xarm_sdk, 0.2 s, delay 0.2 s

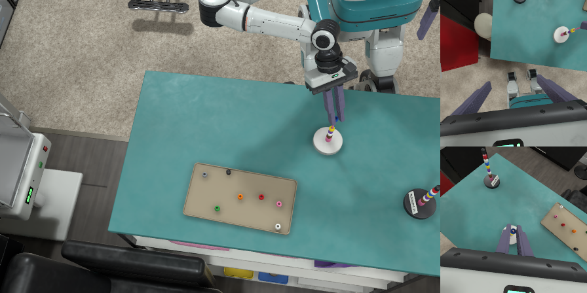R 468 -229 974, 48 13 -87, 25 -97 0, 16. L 325 77 1109, 0 0 -100, 0 -100 0, 128. Base. Camera 1017 -551 2194, -39 -1 -92, 14 99 -6
right.set_servo_cartesian([468.3, -228.9, 974.4, -179.9, -29.9, 14.5])
right.set_gripper_position(104)
left.set_servo_cartesian([325.0, 77.5, 1109.2, 180.0, 0.0, 0.0])
left.set_gripper_position(850)
base.move(0.0, 0.0, 0.0)

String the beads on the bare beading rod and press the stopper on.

right.set_servo_cartesian([468.2, -228.3, 937.8, -179.9, -29.9, 14.5])
right.set_gripper_position(0)
left.set_servo_cartesian([324.8, 77.5, 1109.2, 180.0, 0.0, 0.0])
